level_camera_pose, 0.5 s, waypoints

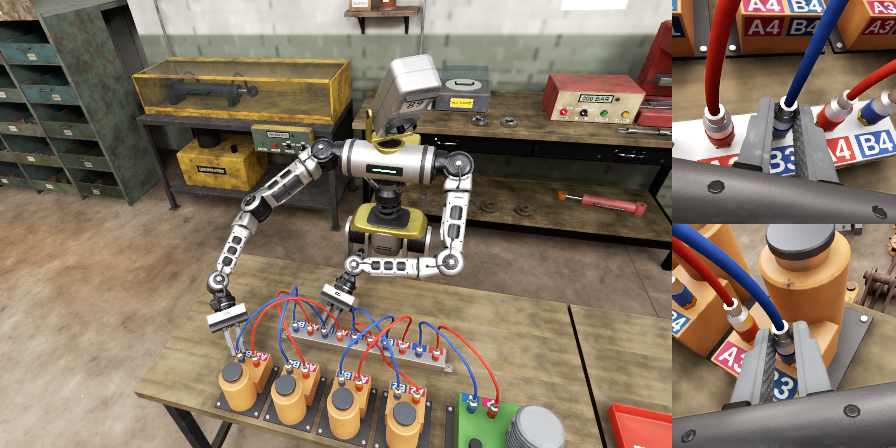R -331 929 623, 35 52 -78, -91 -1 -41, 16. L -86 961 717, -47 57 -67, -82 0 57, 16. Base. Camera 1838, -3 62 79, 100 6 0
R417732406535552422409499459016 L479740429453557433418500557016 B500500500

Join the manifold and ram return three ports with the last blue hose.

R417733406535553423409500458000 L478741429454560435418500558000
